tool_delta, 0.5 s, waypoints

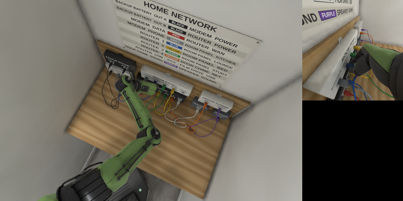R 8 1064 445, 23 84 50, 90 1 -43, 1, tips 15 36 124, 16 60 125, 6 45 63, -10 43 56. Base. Camera 2063, -1 95 31, 100 1 0

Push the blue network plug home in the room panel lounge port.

R505496502500500500499t506535483i507463479m500500500r500500500 B500500500
